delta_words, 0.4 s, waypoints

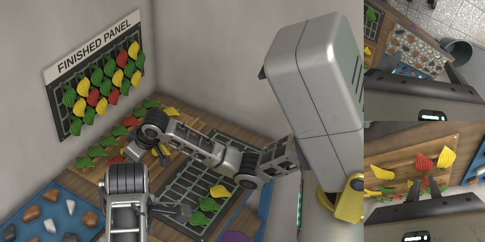R -146 975 912, -35 91 23, -56 0 -83, 24. L -86 743 453, 0 100 0, -23 0 -97, 110. Base. Camera 1042, 0 67 74, 100 1 0

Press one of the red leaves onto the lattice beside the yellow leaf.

R left 13 down 34 away 8 B500500500
